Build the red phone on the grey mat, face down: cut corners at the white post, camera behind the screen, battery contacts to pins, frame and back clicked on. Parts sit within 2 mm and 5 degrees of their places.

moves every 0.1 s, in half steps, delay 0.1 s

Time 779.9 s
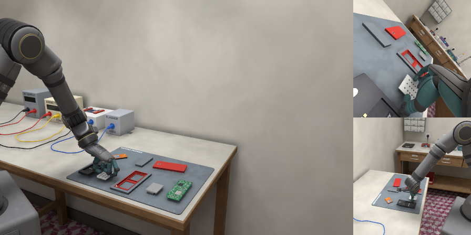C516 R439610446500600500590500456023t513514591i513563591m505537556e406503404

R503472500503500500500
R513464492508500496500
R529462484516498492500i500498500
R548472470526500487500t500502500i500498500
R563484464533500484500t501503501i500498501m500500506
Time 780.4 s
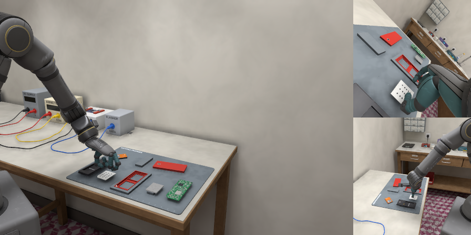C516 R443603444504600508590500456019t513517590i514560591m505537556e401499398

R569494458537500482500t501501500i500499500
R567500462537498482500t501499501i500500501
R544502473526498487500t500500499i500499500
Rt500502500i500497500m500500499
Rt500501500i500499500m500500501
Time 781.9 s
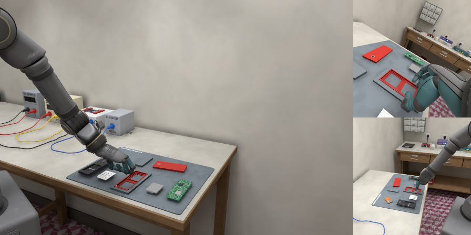C516 R455602438514594530590500457018t514518590i514561592m505536563e398497393

R457484526474502513500t499495500
R445482532468504517500
R442484533467502518500t501500500
R449494530471502516500
R459504523475502514500
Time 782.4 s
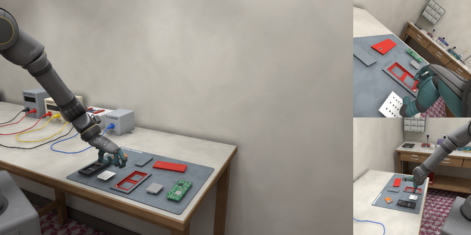C516 R444599443505599509589500455030t513510591i513568591m505536563e398498397

R475516514484502508500
R490518507
R499514502
hold
hold
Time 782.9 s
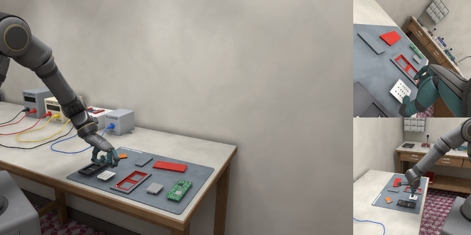C516 R440602445500600500589500454030t513510591i513568591m505536563e401500401

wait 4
R503500500
hold
hold
R502508501
R500518500
R502528501
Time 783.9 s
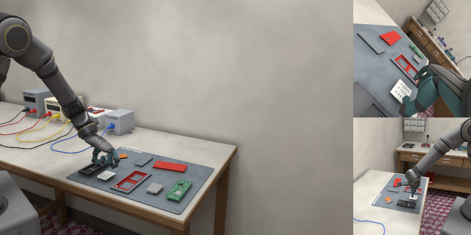C516 R440603445500600500589500454030t513510591i513568591m505536563e402500401

R500530500
R502528501
R500526500
R503522500
R501518498
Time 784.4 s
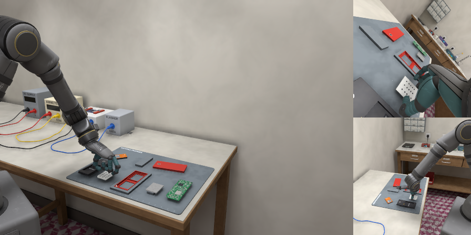C516 R440608445500600500589500454030t513510591i513568591m505536563e405503404

R501512498
hold
hold
Rt500503500i500497500
Rt501506499i501495500
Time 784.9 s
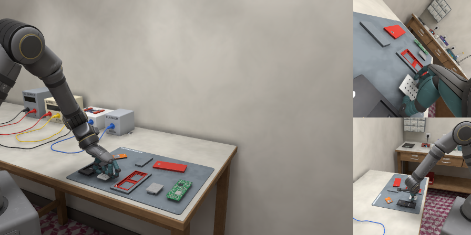C516 R440611445500600500589500454030t513510591i513568591m505536563e406504405

hold
Ri500495500
Rt499500500i500498499m500500499
Rt499501500i500497499m500500497
Ri500498499
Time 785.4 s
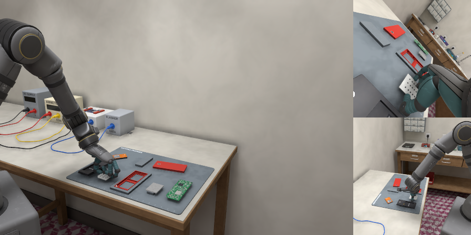C516 R440611445500600500589500454025t513514590i513565592m505536562e406504405

Rt500503500i500497500m500500497
Rm500500497
hold
hold
R502494501
R500486500
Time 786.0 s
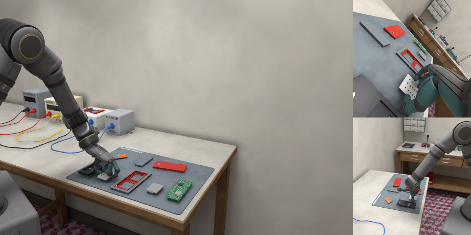C516 R440611445500600500589500454024t513514591i513564592m505537558e406504405

R500478500
R504472498
R515464493507500497500
R529460484516498492500t501503499i500497499m500500499
R546468474526498487500
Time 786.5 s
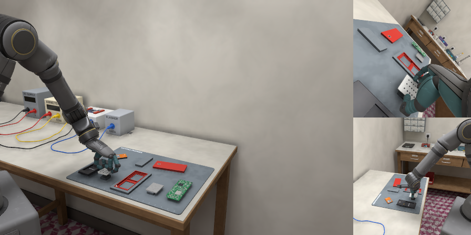C516 R442604445502600504589500455023t513514591i513563592m505537557e402500401

R560484464534498483500
R567494462538498481500
R565500460538498481500
R557506465534498483500
R547512472528498485500
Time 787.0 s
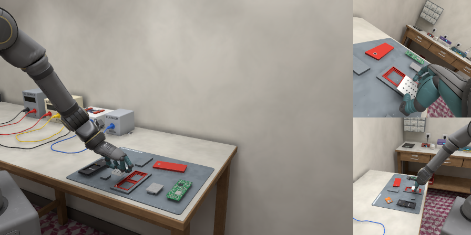C516 R456602437515594530590500456023t514514591i513564592m505536557e398497393

R530520482519498491500
R516522492
R504518498
hold
hold
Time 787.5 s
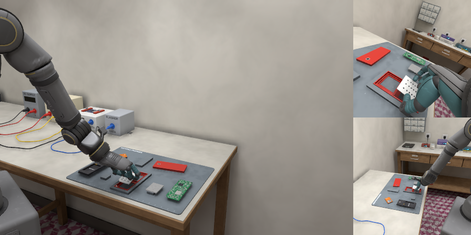C516 R459606435518591538590500457023t514514591i513564592m505536557e402498394

hold
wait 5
R501500498504500498500
R502502497509500494500
R499506494516502492500
R499508494520502490500
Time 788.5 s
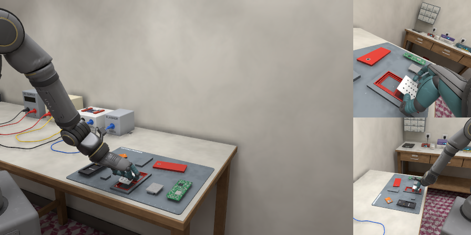C516 R459606435519590540590500457023t514514591i513564592m505536557e402498394

R497508493520502490500
R499508494519500491500
R500508497515500493500
R498512499
R500512500
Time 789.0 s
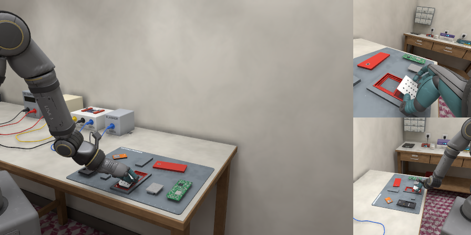C516 R459608435526582552590500456023t514514591i513564592m505536557e405499394

R501512498i500498499
Rt500501500i500499500
Rt500499500i500501500
Rt499498500i500501500
R500500500t500497500i500502500
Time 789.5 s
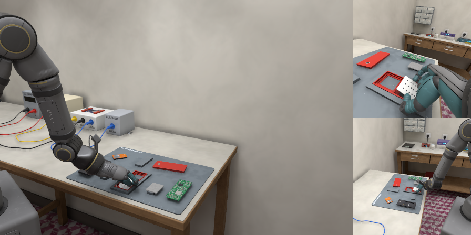C516 R459610435526581553590500456023t514514591i513564592m505536557e408501395

Rt499496500i499505500m500500502
Rm500500504
Rm500500504
Rm500500503
Rm500500502
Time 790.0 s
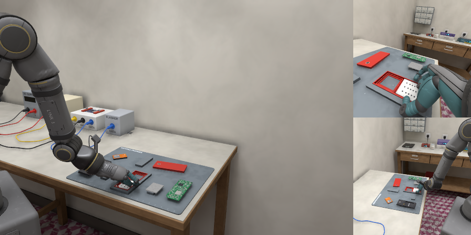C516 R459610435526581553590500456030t513510591i513569592m505536561e408501395

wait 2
R500486500t501494505i500506506
R500472500499500502500t500490510i500511512
R499466502491500506500t500489512i500507511
R496472502484500513500t501493508i500504506
R493484507473498520500t499497504i500501502
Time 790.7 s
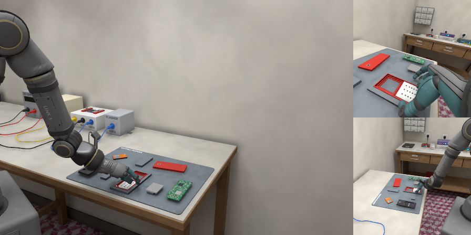C516 R459606434525583550590500456046t513500602i512579603m505536562e402498393

R491490509470498525500
R491496513466496527500
R491498513466496527500
R490500510465496529500
R489500509466496530500
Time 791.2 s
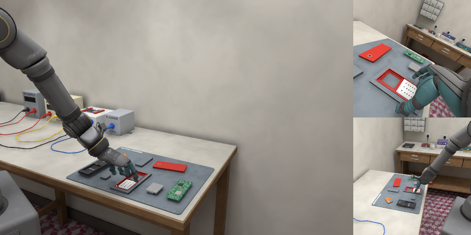C516 R456604436508595529590506457048t512498604i512580604m505536562e399497393

R487500508469498527500
R490500507474498523500
R492502504480498518500
R495504504485498514500
R497510500
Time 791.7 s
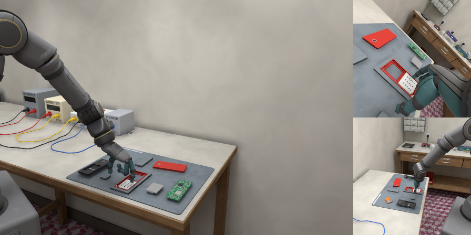C516 R453604437490599509589513456048t512498604i512580604m505536562e403499396

R499516502
R499514502
R497508500
R496504499
R494504501
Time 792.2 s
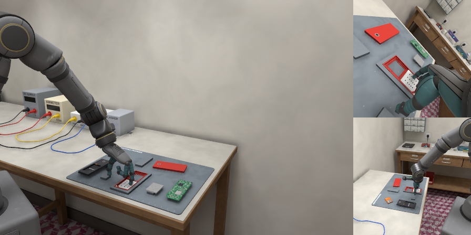C516 R453607437488599507589514456048t512498604i512581604m505536562e405500397

R494504501499500502500i501499501
R492504501
R489504502
R483502503i500497501
R488500504i500498500
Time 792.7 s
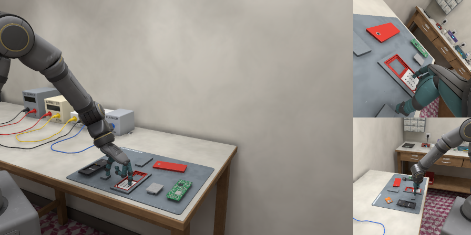C516 R451607438488599506589513456049t512498604i513582605m505536562e404500397

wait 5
Ri499499500
R500502500
hold
hold
hold
hold
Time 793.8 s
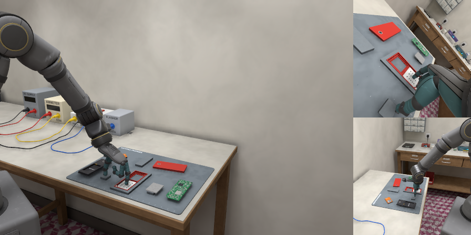C516 R449607438488599506589514456048t512498604i513581605m505536562e404500397

Ri500499500
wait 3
Ri501499501
hold
R500498500
R503486500500500500500
R512474496t500502497i500496495
R540464489499500494500t500506493i499491488
R569464478496500492500t501511487i500490487
R594472471495500489500t500510490i500493492
R605480467494500488500t500503499i500500501
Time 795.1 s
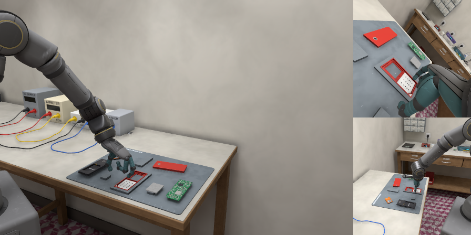C516 R457601436491599505589510456034t513507595i513569594m505536562e404499395

R606486465494500488500t499499499i500499499
R599490468494498488500t500499499i500501499
R581500472495498489500t500503497i500498498m500500499
R561512480t500500498i500500498m500500501
R534520490499500494500t500500499i500501500
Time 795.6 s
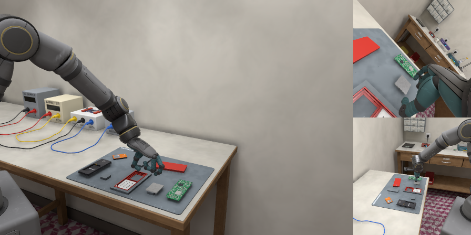C516 R478599429499600501590501457030t513509592i513568593m505536562e411503395

R515520496t500502500i500499500m500500499
Rt500502499i500499500m500501500
R500504500500500500500t500501500i500497499m500500499
Rt500501500i500497499m500500498
Rt500501499i500500499m500500501
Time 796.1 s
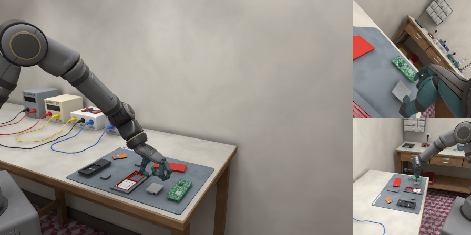C516 R481602428500600500590500456028t513511591i513566591m505537561e413504396

Ri500501500
R500502500t500500499
R500512500
R500522500
R500528500
R500528500
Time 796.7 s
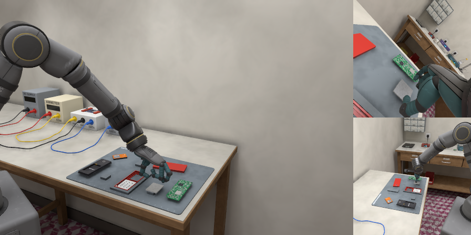C516 R481605428500600500590500457028t513511590i513567591m505537563e414505397

R500526500
R500526500
R500522500
R500518500
hold
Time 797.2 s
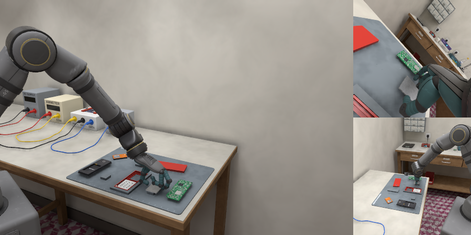C516 R481610428500600500590500457028t513511590i513567591m505537563e416507399

hold
hold
Rt500504500i500496500
Rt501509500i501491500
Rt500504501i500499500
Rt500503500i500497499m500500498
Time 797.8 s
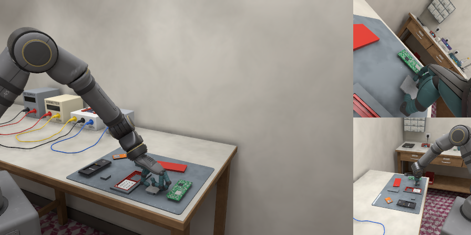C516 R481611428500600500590500456022t513516591i514562592m505537563e417508399

Rm500500497
hold
Rt501503499i501496499m500500497
Rt501504499m500500497
hold
Ri500496499m500500497
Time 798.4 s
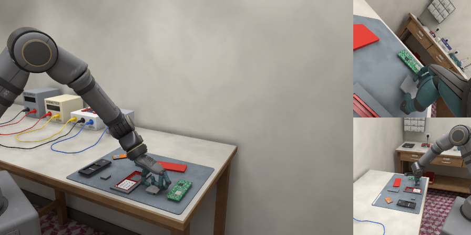C516 R481611428500600500590500456020t514517590i514562591m505537557e417508399

R502498501
R502492501m500500498
R500486500m500501498
R501478498
R498470503503500500500
R488462514510500497500
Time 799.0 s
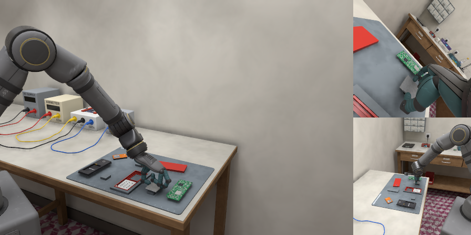C516 R481609428500600500590500456021t514517590i514562591m505538554e416507398

R474462530519500491500
R459474544528502485500
R448488556534502483500
R441496561540500482500
R444502561539500483500
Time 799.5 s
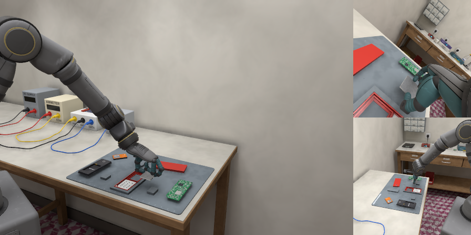C516 R474602437509598518590500456021t514517590i514562591m505538554e407501397

R452506554535500486500
R463514542528502488500
R477520525517500493500
R489522512
R498516503503500500500
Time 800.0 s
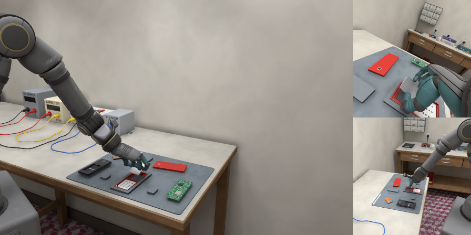C516 R465605447518591538590500456021t514517590i514562591m505538554e405501400

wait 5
R503498500
hold
hold
hold
R501504498495500497500
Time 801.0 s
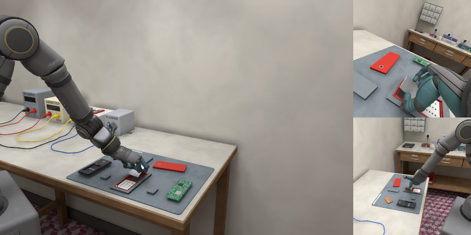C516 R465606447518590539590501456021t514517590i514562591m505538554e405502400

R498508499492498494500
R498512499492498494500
R498514499494498498500
R500516497496500499500
R500514497
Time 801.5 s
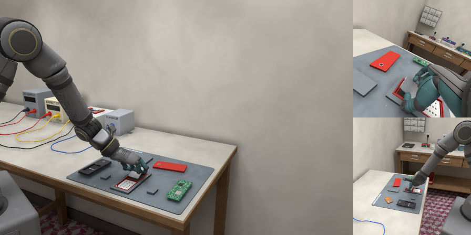C516 R465608447521591535590496457021t514517590i514562591m505538554e407503403

Rt499503499i501496500
R500504497i500497500
Rt500501500i500499500
Rt501499500i500501499
Rt500498500i500501499
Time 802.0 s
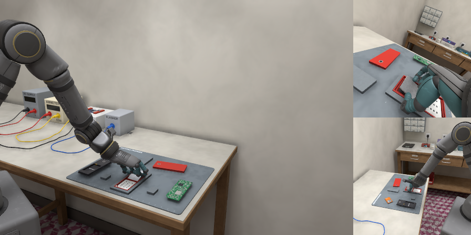C516 R465610447521592534590496457021t513517590i514562592m505538554e407504403

Rt500497500i500502499
Rt499495500i500504500m500499503
Ri499504500m500499505
Rm500500505
Rm500500505
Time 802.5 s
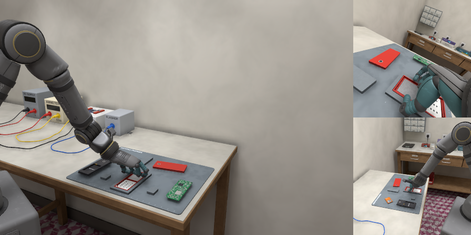C516 R465610447521592534590496457027t513512590i513566591m505537557e407504403

hold
Rm500499503
hold
Rm500500501
hold
R501496498
R501482498
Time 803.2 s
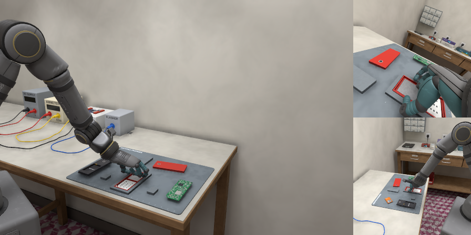C516 R465610447521592534590496457028t513511590i513567591m505537562e407504403

R506466495t500497501i500503501
R532452483492498504500t500497502i500504502
R565448468483498510500
R596458451474498516500
R612472442469498520500t500499500
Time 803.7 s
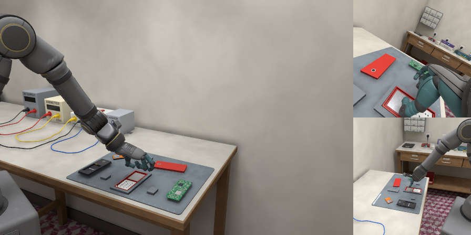C516 R473601442516595527590496458033t513509592i513571593m505537563e406501398

R619482440466498520500
R619486440466498520500
R604496447470498518500
R586506455475498514500
R554516469484498508500
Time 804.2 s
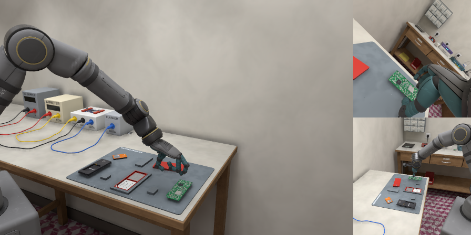C516 R497599429502600504591500459033t513508592i513571593m505537563e419508396

R528522485
R508518496
hold
R500502500500500500500
hold
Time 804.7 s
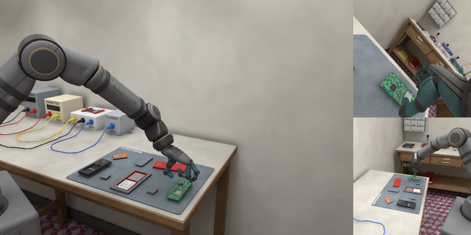C516 R501602427500600500591500459033t513508592i513571593m505537563e422511397

hold
R497508500
R496518502
R494528501
R497530500
R498528499
R500526500
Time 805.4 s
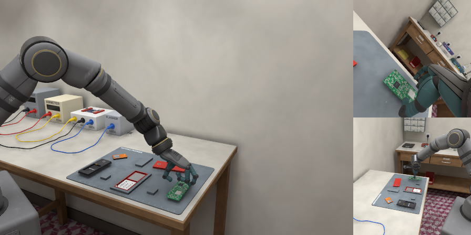C516 R500606427500600500591500459033t513508592i513571593m505537563e423513398

R500522500
R500520500
hold
hold
hold
